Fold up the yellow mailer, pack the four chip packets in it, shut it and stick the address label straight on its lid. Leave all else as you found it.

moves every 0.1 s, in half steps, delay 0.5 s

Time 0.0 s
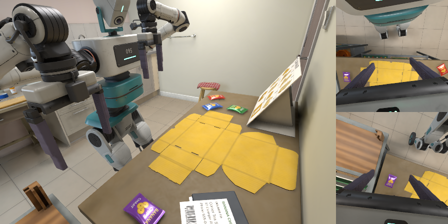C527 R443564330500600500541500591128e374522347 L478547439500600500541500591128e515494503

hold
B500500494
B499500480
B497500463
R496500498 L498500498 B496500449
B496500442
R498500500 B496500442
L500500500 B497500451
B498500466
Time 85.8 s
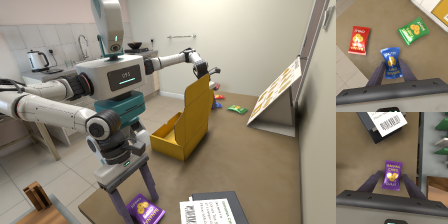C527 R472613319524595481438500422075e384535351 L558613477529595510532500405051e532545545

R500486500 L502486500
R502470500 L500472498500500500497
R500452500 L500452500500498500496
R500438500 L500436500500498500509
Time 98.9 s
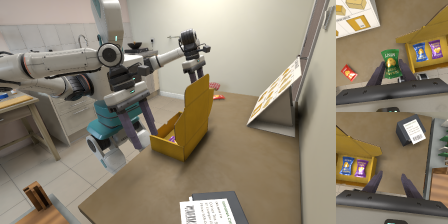C527 R475579354526595483445500417069e383519357 L529578436522597492440507420051e532528513

L483582451494498500500
L492582470
L497572484498500500518
L500550494
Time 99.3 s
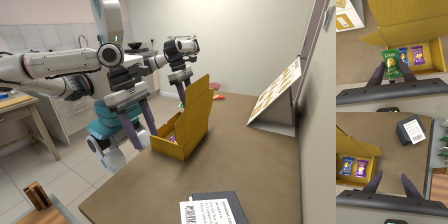C527 R475579354526595483445500417069e383519357 L515586416526596485445502416051e528528494

L502526498
L502510500
hold
L500496502
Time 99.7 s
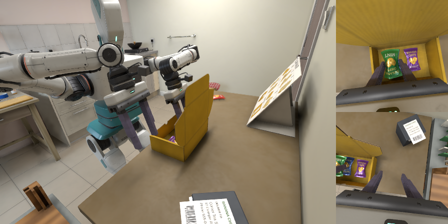C527 R475579354526595483445500417069e383519357 L513605408526595484446500416051e527537487

L498486502
L498458506
L499432512500500500514
L507424528500498500500
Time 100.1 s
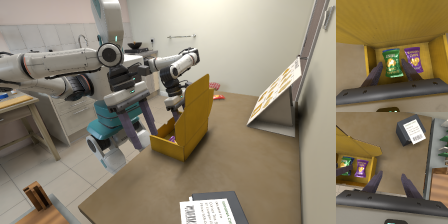C527 R475579354526595483445500417069e383519357 L513607408526595483446500416069e527539487

L520430545500494500500
L538454568500490500500
L553476589502484500500e522488585
L561490599502482500500e521496597
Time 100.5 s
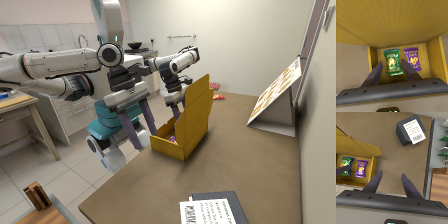C527 R475579354526595483445500417069e383519357 L512599409526595483446500416069e527535488

L563492601500482500500
L563494603502482500500
L563496603502482500500
L561498603502482500500
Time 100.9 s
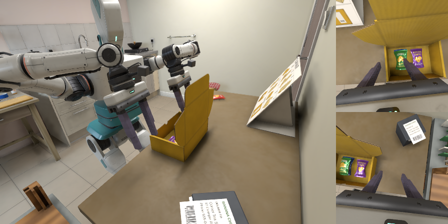C527 R475579354526595483445500417069e383519357 L522587427527595486454500411083e531530503

L563498603502482500500
L563500601502482500500
L563502601502482500500e477520589
L561506601500482500500
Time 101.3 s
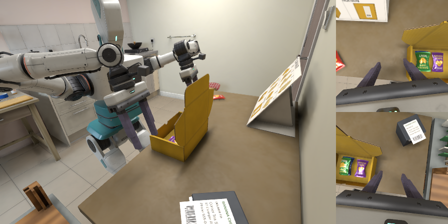C527 R475579354526595483445500417069e383519357 L534586447529595489465499406083e534533526

L561506603500482500500
L563508603502482500500
L563510601502482498500
L563510601502482498500
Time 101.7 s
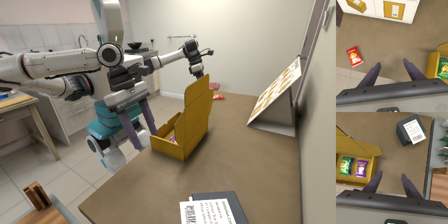C527 R475579354526595483445500417069e383519357 L549586470530595493478500402083e530538548

L559512597502482500500
L548512580502486500500
L535508556500490498500
L517502527500494498500
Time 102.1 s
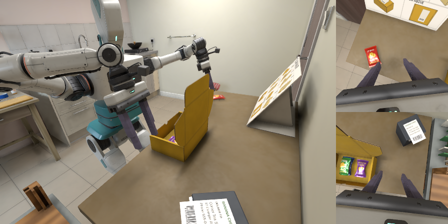C527 R475579354526595483445500417069e383519357 L563588492530595497492499400083e522545564

L504500508
hold
hold
hold
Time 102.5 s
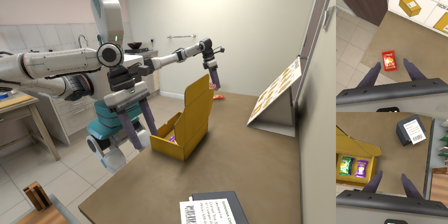C527 R475579354526595483445500417069e383519357 L573591510531595500503499400083e517549572

hold
L500498498
hold
hold
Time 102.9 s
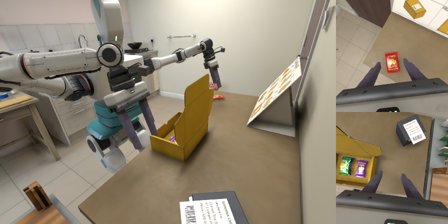C527 R475579354526595483445500417069e383519357 L574591511531595501504500400083e516549572

hold
L500518500500500500504
L498538500
L498558502
L498570504
L498568502
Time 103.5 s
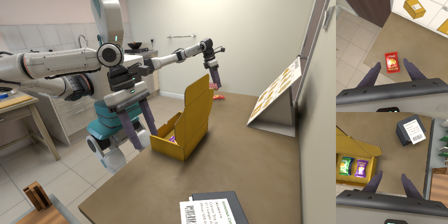C527 R475579354526595483445500417069e383519357 L574590511531595501504500400083e517549572

L500558500
L500542500
L500528500
L498516500
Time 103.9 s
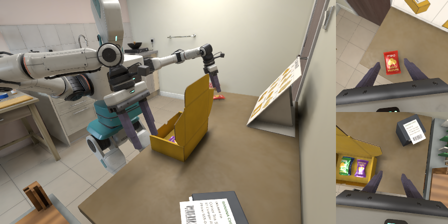C527 R475579354526595483445500417069e383519357 L574604512531595501504500400087e515552574

hold
hold
L500498500500500500464
hold
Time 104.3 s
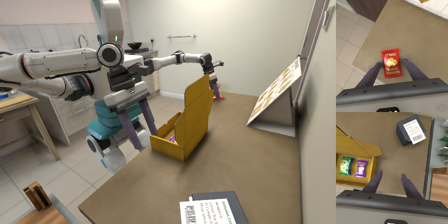C527 R475579354526595483445500417069e383519357 L573612511531595501504500400087e514553575

hold
hold
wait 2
L500500500500500500497
L500492500
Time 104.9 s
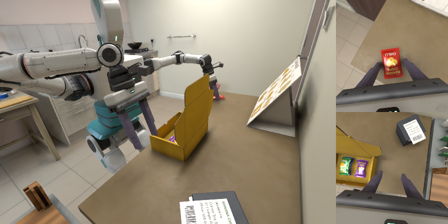C527 R475579354526595483445500417069e383519357 L573613512531595501504500400079e514553575

L500480500
L500460500
L500444500
L502430500
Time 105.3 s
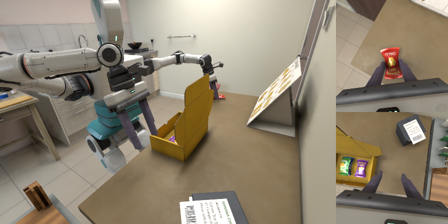C527 R475579354526595483445500417069e383519357 L573613512531595501504500400049e514553575

L500426500
L500440500
L500458500
L500478500
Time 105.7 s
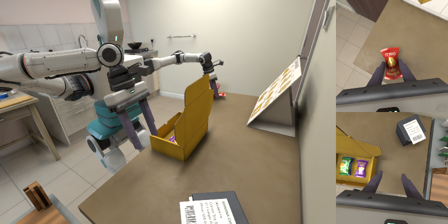C527 R475579354526595483445500417069e383519357 L573606512531595501504500400049e514552575

hold
hold
hold
hold
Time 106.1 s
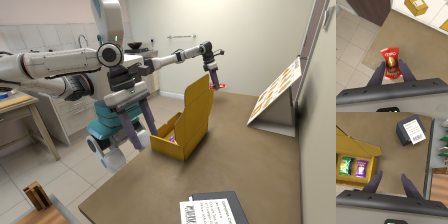C527 R475579354526595483445500417069e383519357 L573592512531595501504500400049e516550572

L487498479500502500500
L473494451502506500500
L458488424502508500500
L445484405502510500500
L439484397502512500500
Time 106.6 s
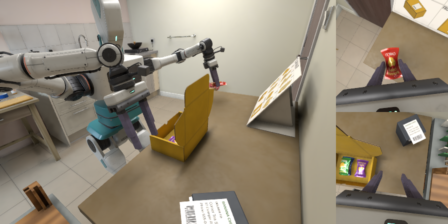C527 R475579354526595483445500417069e383519357 L573590511531595501504500400049e516550572

L436484395502514502500e540470426
L436484395500514502500
L437486397500514502500
L437488397500516502500
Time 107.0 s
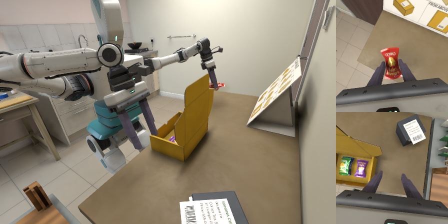C527 R475579354526595483445500417069e383519357 L564588496531595500498501400049e523547564

L439488397500516500500
L436488395500516500500e511462403
L434490395500516502500e499450404
L435492397498516502500e493460404
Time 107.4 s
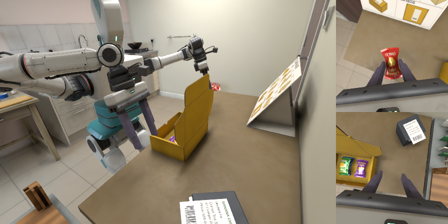C527 R475579354526595483445500417069e383519357 L550585472531595499487503401049e531541546

L437494397498516500500
L437498397498518500500
L437502397498518500500
L437504397496518500500
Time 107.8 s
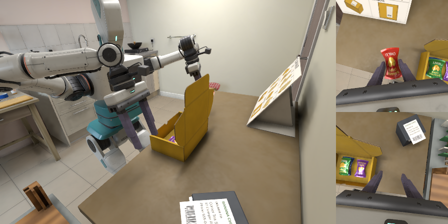C527 R475579354526595483445500417069e383519357 L536582449530595496475504403049e534532523

L436508395496518502500
L438514395496518502500
L441520397496518500500
L449534409496516498500
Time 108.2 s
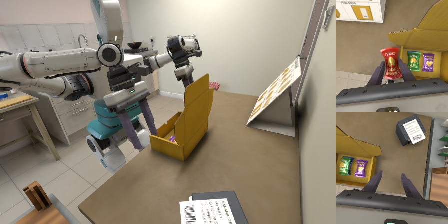C527 R475579354526595483445500417069e383519357 L521581426529595492463503407049e530528500

L460552424496512500500
L477572447496508500500
L490584468498504500520
L497574484
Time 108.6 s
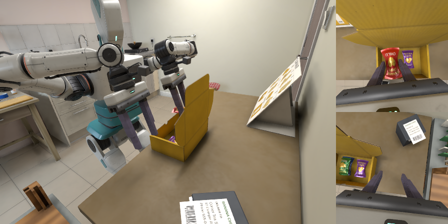C527 R475579354526595483445500417069e383519357 L507585403527595487451502413049e521529479

L500554494
L502530498
L502510500
hold
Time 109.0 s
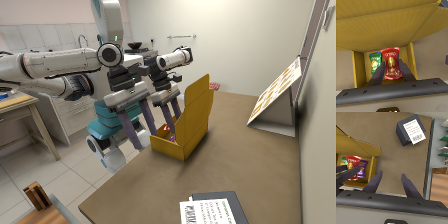C527 R475579354526595483445500417069e383519357 L501599390526595484445501416049e515537469

R500498500500498500471 L500498502
R504492500500494498500 L500482502
R510482499500488496500 L498460506
R518462499502472492500 L497432512500498500500
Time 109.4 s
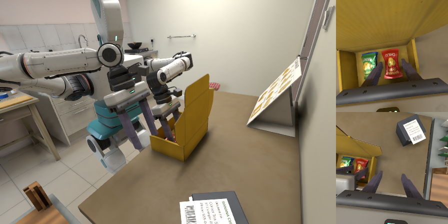C527 R475579354526595483445500417069e383519357 L501607389526595483445500416069e516541468

R524448497503456490500 L499412520498494504475
R522448495503448488500 L504410536497484516500
R520458495503446486500 L509422552497474526500
R516470493503446484500 L517434563496466534500
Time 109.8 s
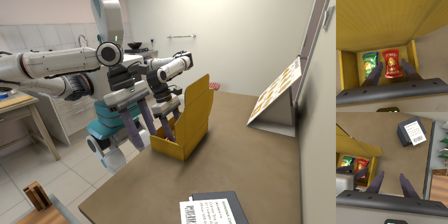C527 R476577354528595484449501414039e383519357 L501603390526595483445500416069e516539469

R512480491503444484500 L526442571494460538500e544490580
R510490491503444484500 L538450574494456538500e542496584
R507500490501444484500 L546456572496456538500
R509510487501444486500 L552464569494456536500
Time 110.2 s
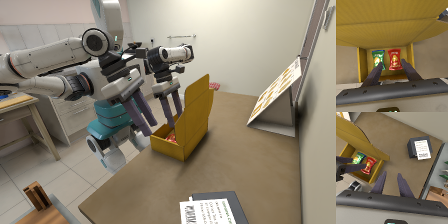C527 R481565353541591502490507401040e381522355 L502582399514598483459490409044e520531477

R513518489503444486500 L558470567494456536500
R522522491503446484500 L563476563494456534500
R527528489501446484500 L569480554494456534500
R533532488501446486500 L571486546492454534500
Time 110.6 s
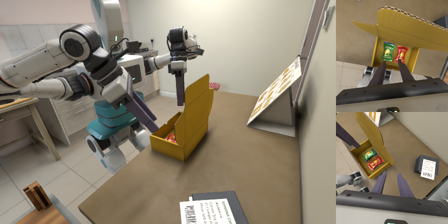C527 R483564351547586521528508404040e382529353 L509572413494598480491480403044e529531496

R538532490501452488500 L572494540492454532500
R530524494502468492500 L572500530492454530500
R518512495500482494500 L573504518490454531500
R506504496 L570510506488454531500
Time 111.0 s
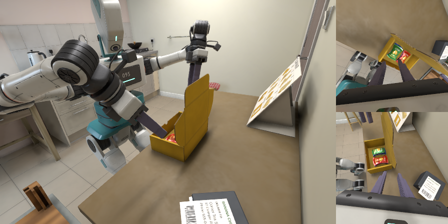C527 R487568348543580542566505425040e394535352 L523566427477592469530477408044e535537516

R502502498 L568516492488454531500
L563522477487454529500
L558526465485456527500
L544524464487464523500
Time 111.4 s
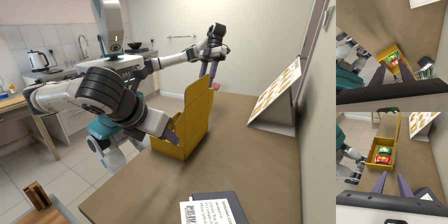C527 R494573347535576554584500445040e412538356 L540566434469582452566483427044e535543529

L531518470491474515500
L515508483494486506500
L504504496498496502500
L500500500
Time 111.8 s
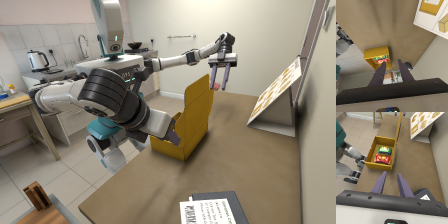C527 R494574347535577554584500445040e412538356 L554570430471569434590495456044e535550534

hold
R500500502 L498500498
R507502512 L493500490500502500500
R517504523 L487500479500506500500
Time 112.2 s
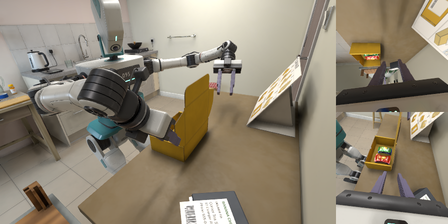C527 R494574347535577554584500445040e412538356 L558573426475564427595500467044e535552534

R526508537 L480500463500508500500
R535512548e498496502 L474500453500510500500
R537512554e506496502 L474500455500510500500
R539510556 L480500463500508500500
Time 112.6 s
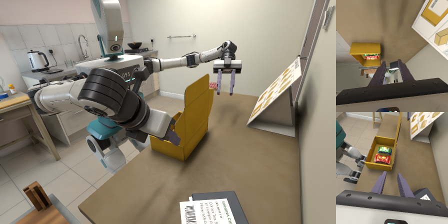C527 R494574348535577554584500445040e412538356 L557573425474564427594500467044e535552534

R539510556 L489500477500506498500
R537510552 L495500490
R528508541 L500500498500500500500
R519506527 L500500500
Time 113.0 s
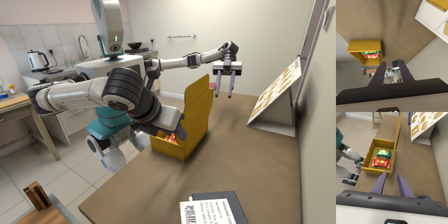C527 R501576358535577554584500445040e412538356 L552573416469564430592500460044e536552525

R509504514
hold
R500498500
R500498500500500500460
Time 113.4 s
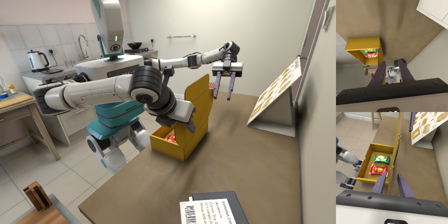C527 R510578370535577554584500445040e416539357 L551573413467564431590500457044e537552522

hold
hold
hold
hold
hold
